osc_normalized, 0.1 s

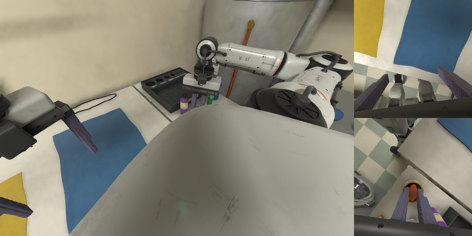R 225 -475 74, -2 14 -99, 99 11 0, 20. L 367 -64 201, 0 0 -100, 0 -100 0, 128. Base. Head -63 45. Camera 107 -72 477, 32 -62 -71, -89 -46 0

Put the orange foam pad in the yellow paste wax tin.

[0.000, 0.000, 0.000, 0.000, 0.000, 0.000, 0.22, 0.000, 0.000, 0.000, 0.000, 0.000, 0.000, -1.00, 0.000, 0.000, 0.000, 0.000, 0.000]
